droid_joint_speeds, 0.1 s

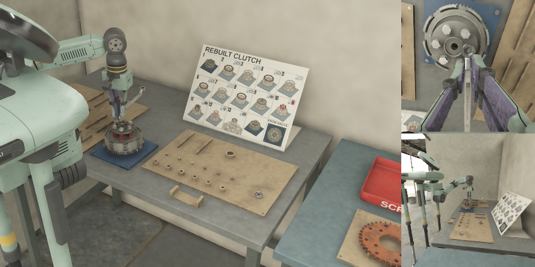R joints -86 111 64 118 59 102 121, 568 126 134, 0 1 -100, -31 95 1, 10. Torso joints 584. Base. Camera -301 -855 856, 68 50 -53, 61 -79 3

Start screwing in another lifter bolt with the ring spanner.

[-0.17, 0.04, 0.00, 0.03, -0.13, -0.05, -2.10, 1.00, -0.001, 0.000, 0.000, 0.00]
